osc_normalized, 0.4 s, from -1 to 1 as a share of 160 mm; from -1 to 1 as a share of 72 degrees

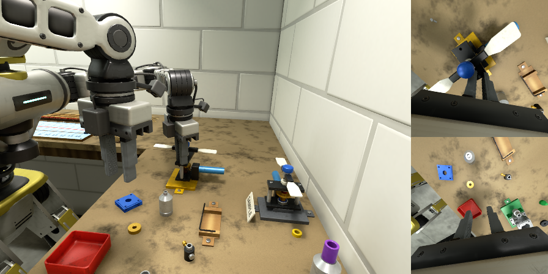R 393 -188 1021, 0 0 -100, 91 -41 0, 32. L 461 53 938, 1 9 -100, 58 -81 -7, 12. Base. Camera 553 -536 1210, -5 94 -33, 100 6 3

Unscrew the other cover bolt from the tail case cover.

[0.000, 0.000, 0.000, 0.000, 0.000, 0.000, 0.42, -0.006, -0.001, 0.000, 0.004, 0.002, -0.003, 0.99, 0.000, 0.000, 0.000]
